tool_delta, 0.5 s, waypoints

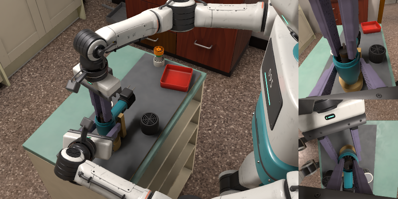R -157 775 627, -1 100 0, -78 -1 63, 23. L -156 836 631, 20 53 83, 97 1 -24, 59. Base. Camera 1721, -2 75 66, 100 3 0

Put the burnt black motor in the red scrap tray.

R501499433500500500477 L493501503500500500490 B500500500
